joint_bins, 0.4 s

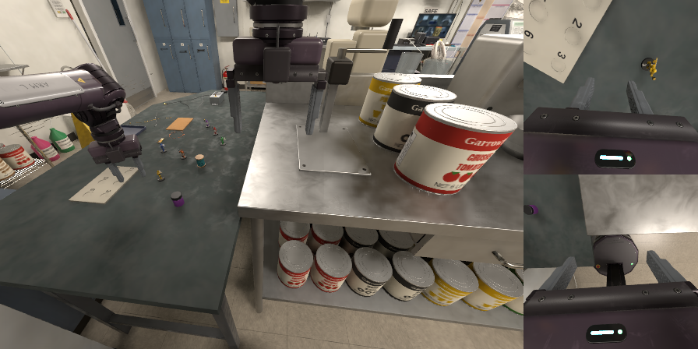R joints 170 -6 -143 81 -28 87 -171, 443 2 301, 0 0 -100, 0 -100 0, 110. L joints -50 146 27 61 -73 46 134, 578 436 61, 0 0 -100, 47 -88 0, 50. Torso joints 518. Base. Camera 140 7 440, 77 4 -63, 5 -100 0

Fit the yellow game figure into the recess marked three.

128 128 128 128 128 128 128 255 128 128 128 128 128 128 128 117 128 135 130 112
